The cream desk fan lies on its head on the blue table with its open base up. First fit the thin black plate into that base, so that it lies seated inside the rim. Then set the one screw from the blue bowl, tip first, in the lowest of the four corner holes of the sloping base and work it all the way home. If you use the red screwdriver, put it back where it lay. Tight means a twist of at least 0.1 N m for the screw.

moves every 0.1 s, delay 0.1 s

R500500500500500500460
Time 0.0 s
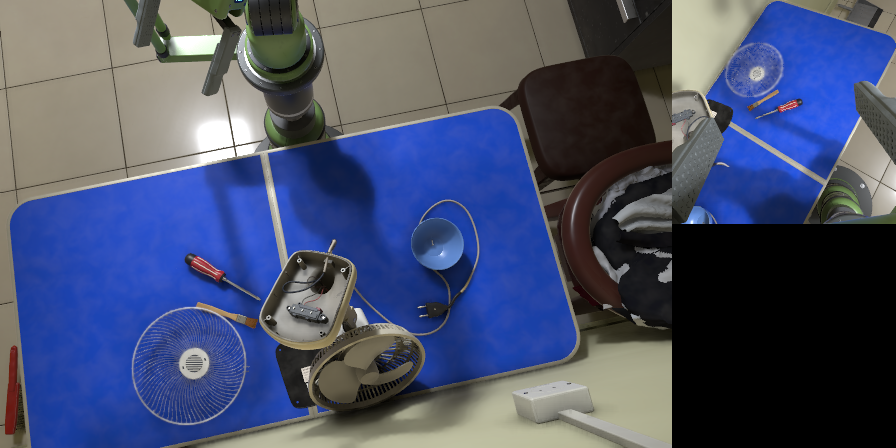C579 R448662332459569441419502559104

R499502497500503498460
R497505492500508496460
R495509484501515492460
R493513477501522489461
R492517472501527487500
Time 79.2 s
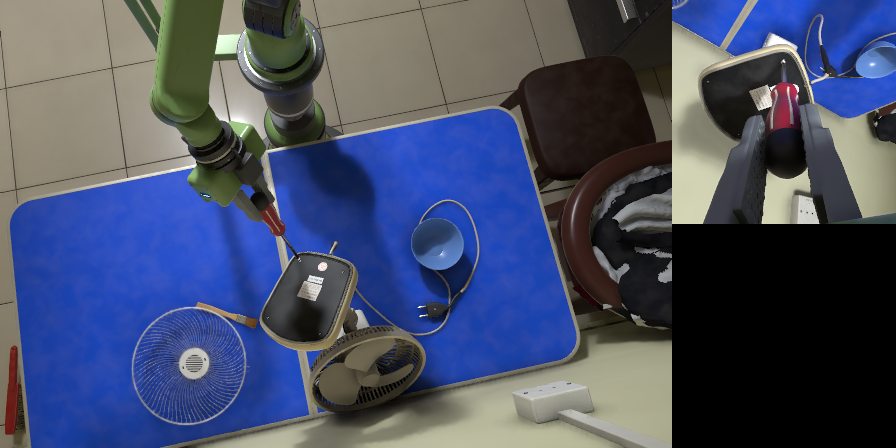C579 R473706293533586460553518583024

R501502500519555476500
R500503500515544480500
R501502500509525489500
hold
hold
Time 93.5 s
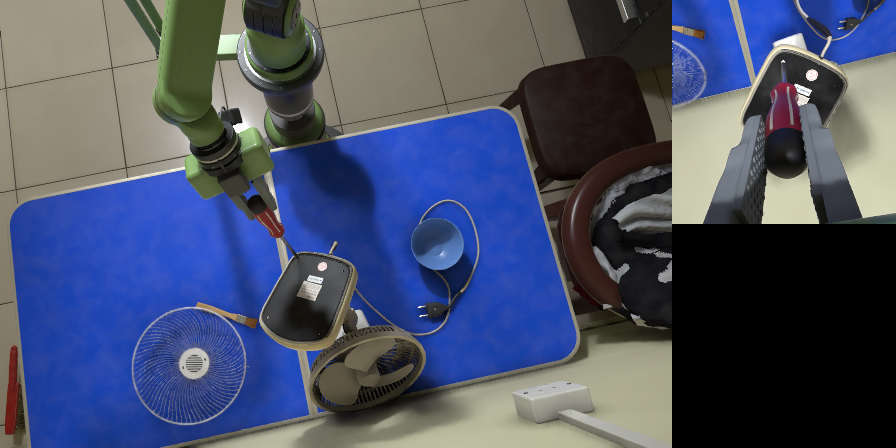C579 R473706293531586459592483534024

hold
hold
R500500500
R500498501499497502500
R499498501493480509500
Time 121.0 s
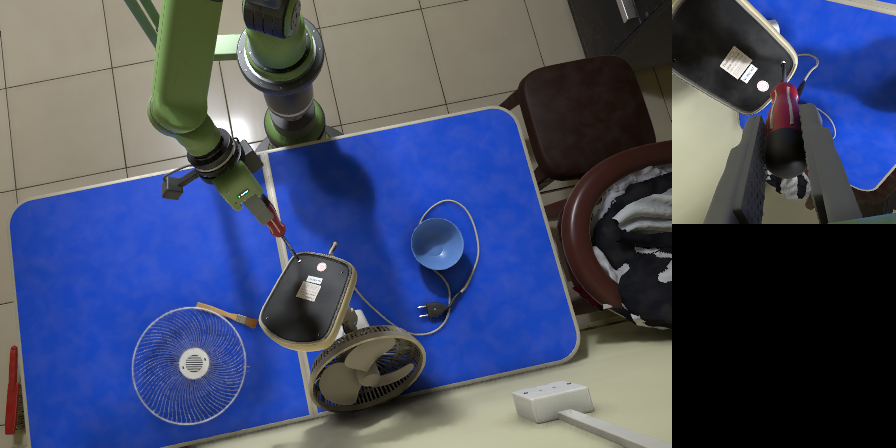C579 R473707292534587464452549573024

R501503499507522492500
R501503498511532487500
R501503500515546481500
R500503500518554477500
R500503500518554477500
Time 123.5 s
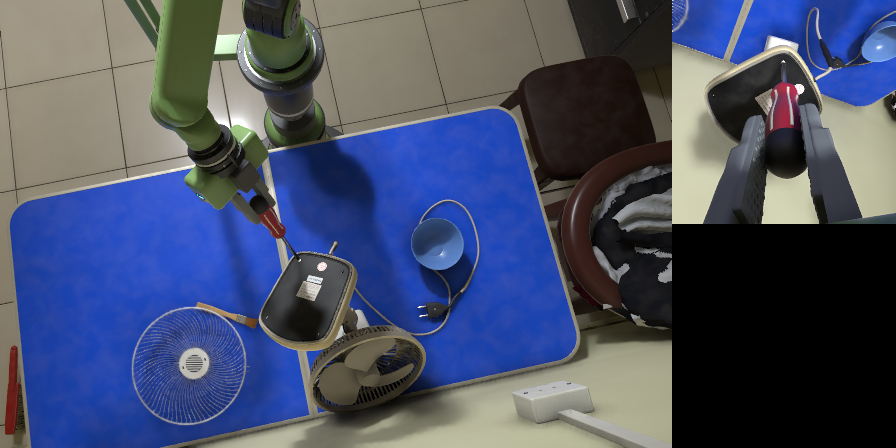C579 R473707292534586460560513579024

R500500500
hold
hold
R499496502
R495491503500499500500
R490485505498495502500
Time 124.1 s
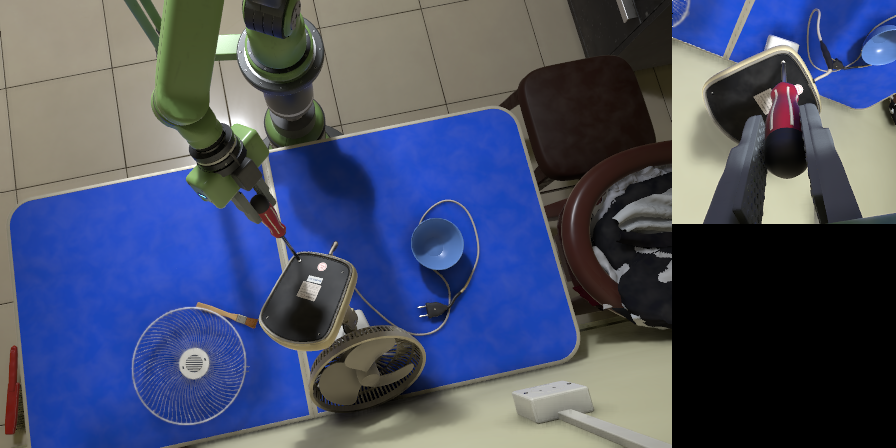C579 R473707293533585460557516581024

R483484506495489504500
R474488505490480507500
R466495500486471510500
R464504497483466512500
R468511494483465513500
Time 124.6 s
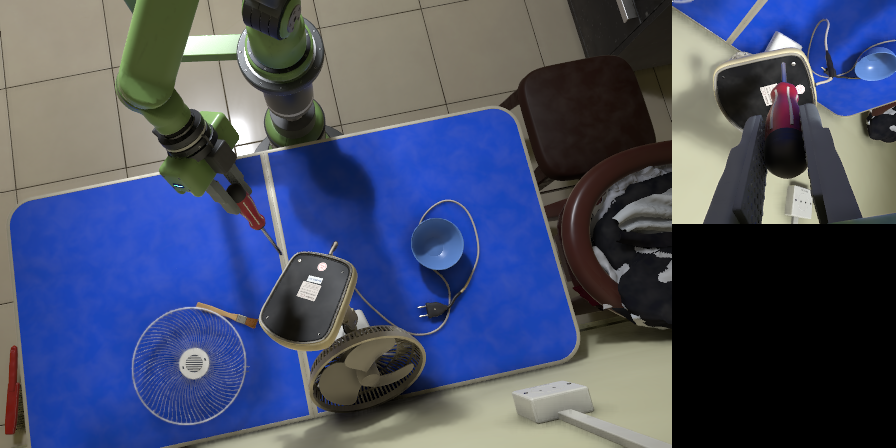C579 R463701295536584459534529589024

R472519492482465512500
R476524489482465512500
R479528486482465511500
R483530485482465511500
R486533485481465511500
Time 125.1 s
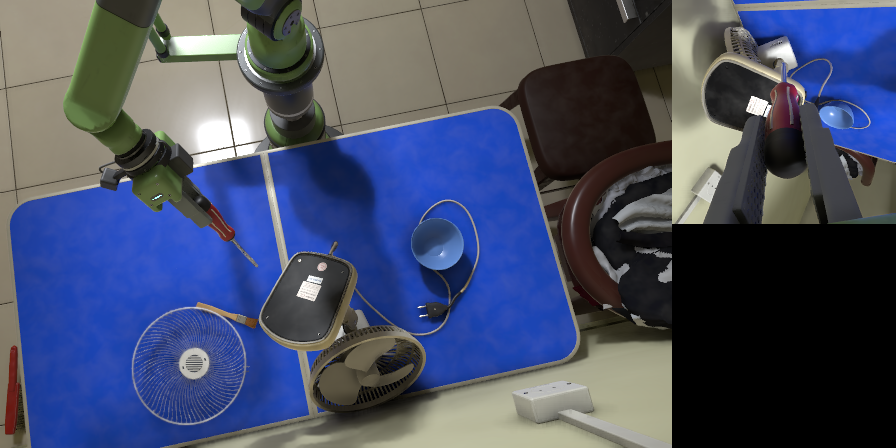C579 R450710290545579458475556579024

R488535484481465510500
R490537485480466510500
R490539485480465510500
R491539485480466510500
R492540485480466510500
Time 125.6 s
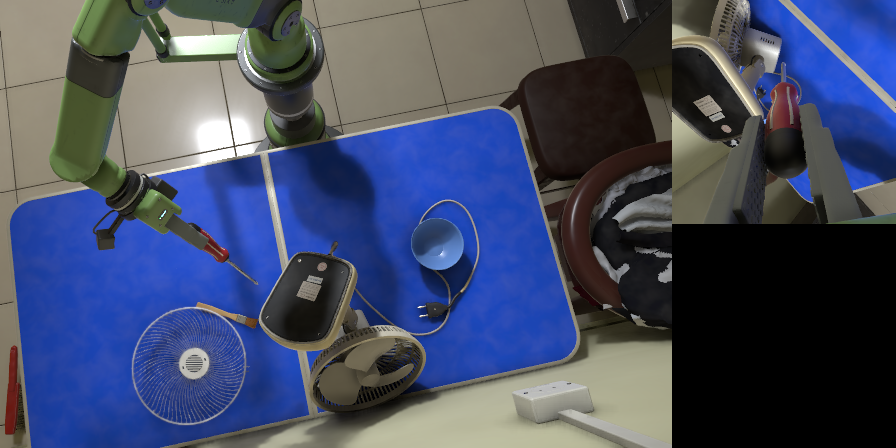C579 R444727283556574463432566531024

R493540486480466510500
R493541487479466510500
R493541487479466510500
R493543487479466510500
R493542488479467510500
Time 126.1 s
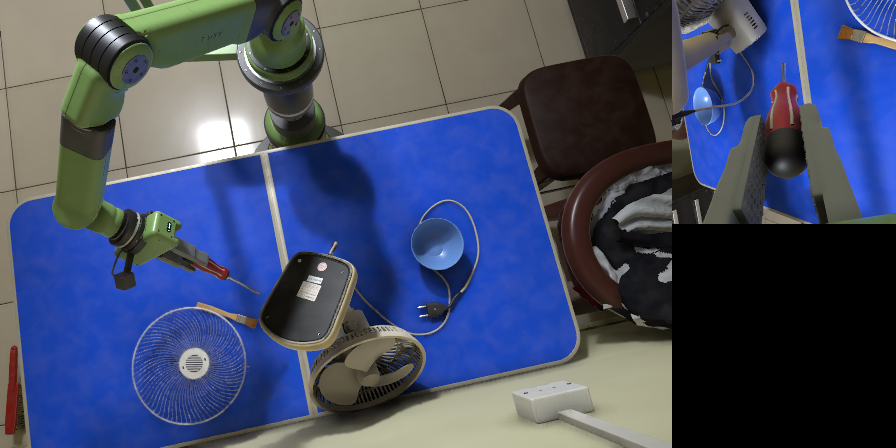C579 R441747276563573473423554467024

R492543488479467509500
R492541490480469508500
R493538492483474507500
R496528494490484505500
R498521497
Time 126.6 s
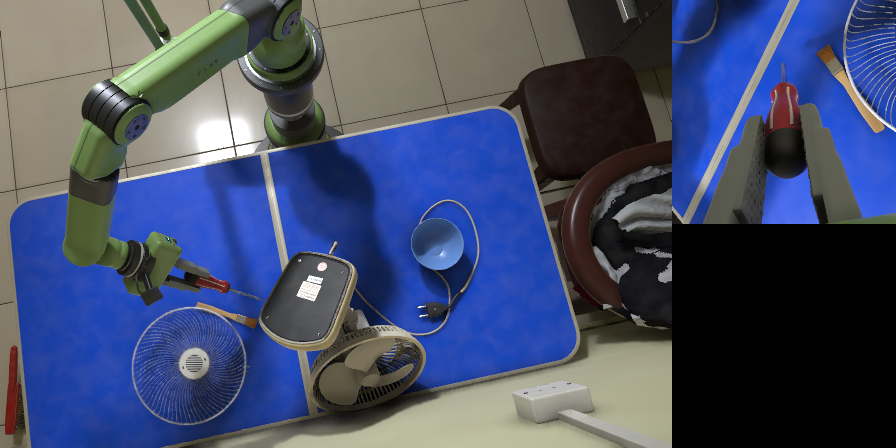C579 R437767271565574482448526418024

R495517504499499501500
R490518511
R486521514
R485524515
R486527515
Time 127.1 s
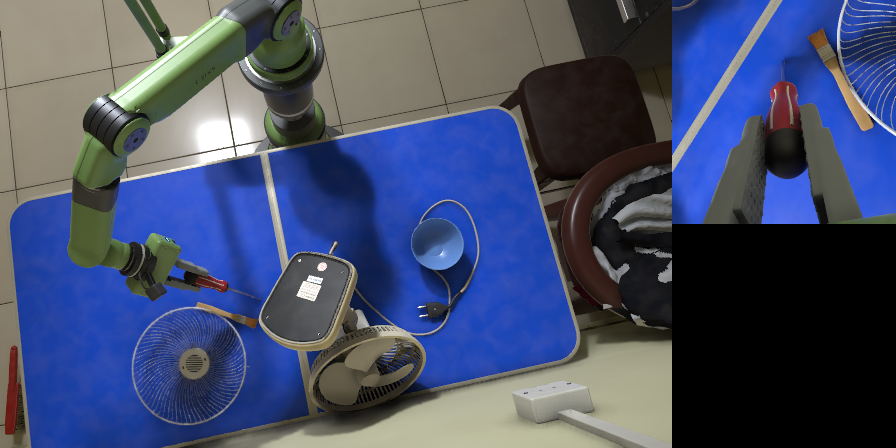C579 R434776273566573482453521414025

R488528513
R490529512
R492530512
R494530511
R496528510
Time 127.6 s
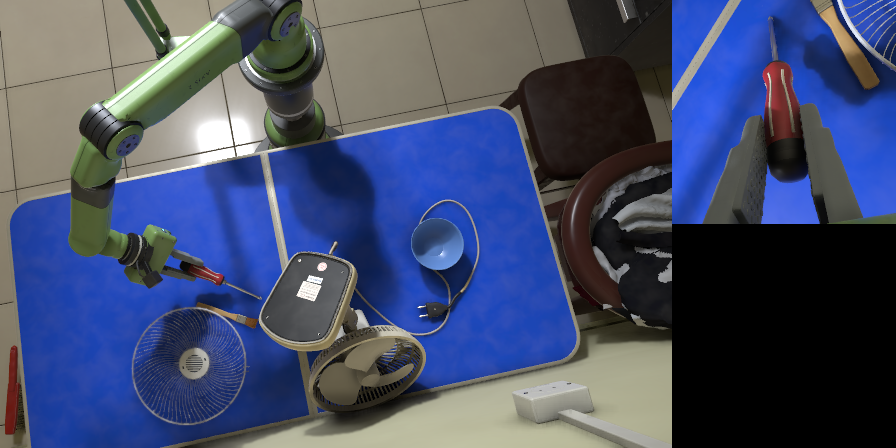C579 R429788279566573482453521414025

R498524508
R499518506
R500513505
R500509504
R500506503
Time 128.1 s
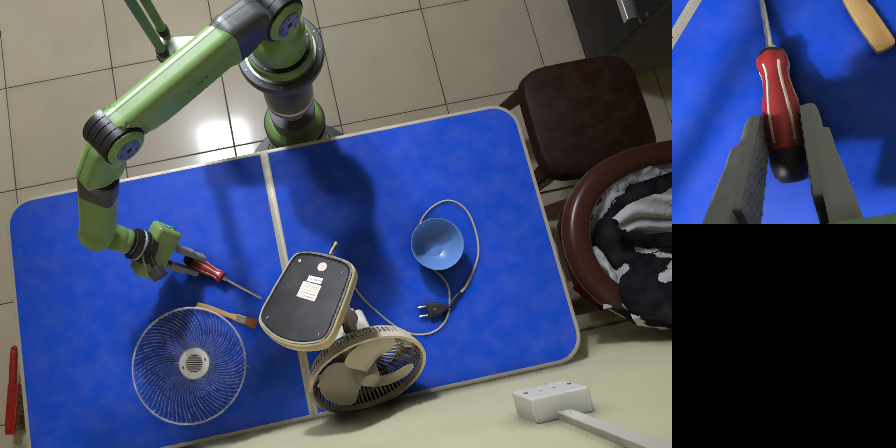C579 R428798282566573482453521414025

R500506503
hold
hold
hold
R500500500500500500500
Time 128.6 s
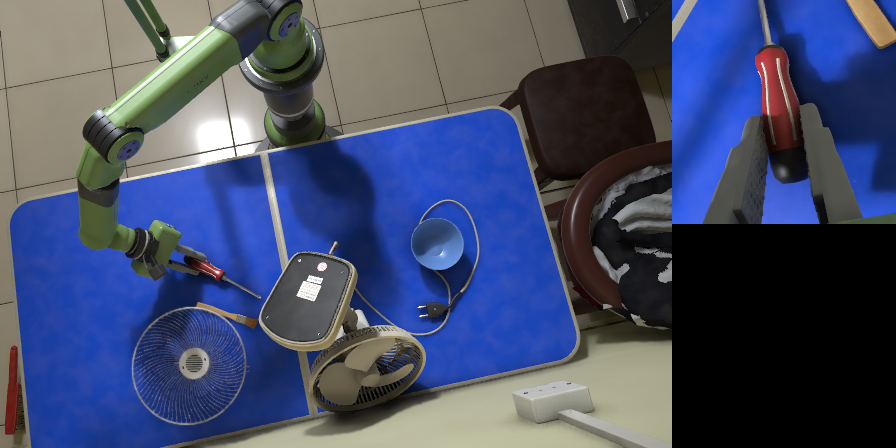C579 R428798283565573482453521414025

hold
hold
hold
hold
R500500500500500500513
hold
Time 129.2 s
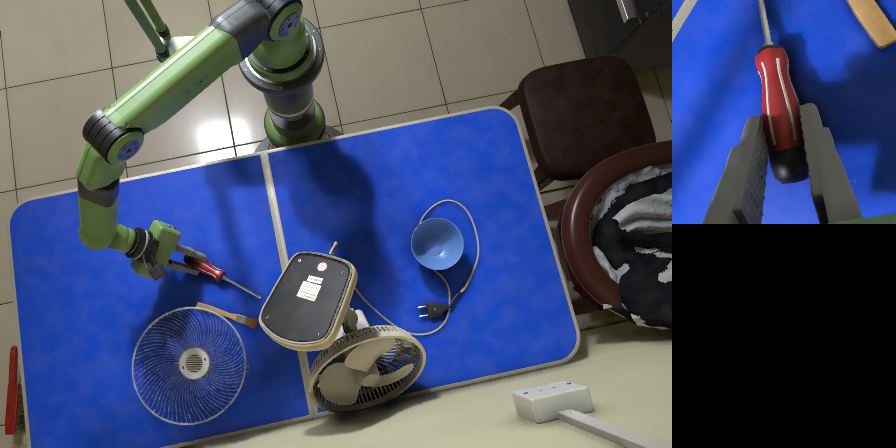C579 R428798283566573482453521414024

hold
hold
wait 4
R500499500
R500496499501500501500
R499491498502500502523
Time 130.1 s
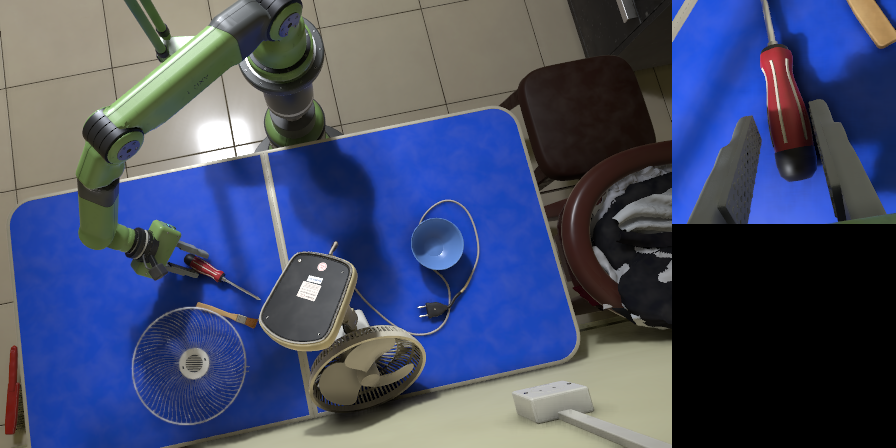C579 R428798283566573482453521414038

R498481496
R496470495
R495459493
R495454492
R496460492
